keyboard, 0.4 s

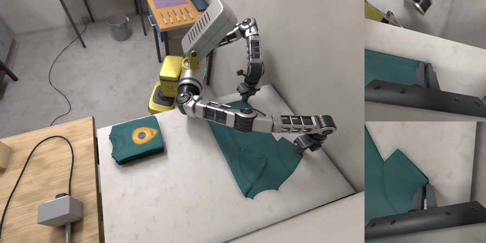R 522 841 395, 2 100 -3, 96 -1 29, 7. L 324 841 711, 0 100 0, 95 0 30, 7. Base. Camera 856, -2 83 56, 100 3 0

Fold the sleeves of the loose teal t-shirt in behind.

R> a2 r1 x3 L> a3 f2 s1 x3
